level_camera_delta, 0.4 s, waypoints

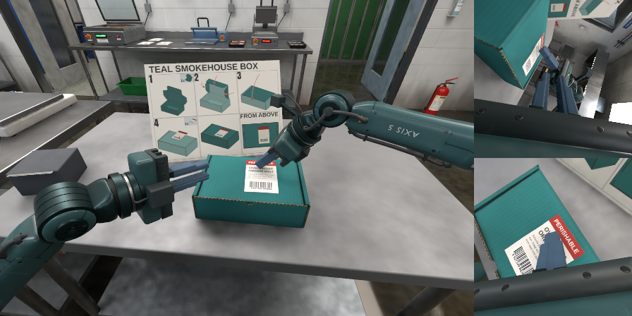R 60 317 425, -56 79 26, 44 1 90, 0. L -69 261 322, 75 18 63, 3 -97 24, 13. Base. Head 5 36. Camera 412, 0 58 81, 100 0 0

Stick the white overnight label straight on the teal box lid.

R496508467500500500501 L427479518500504499500 B500500500
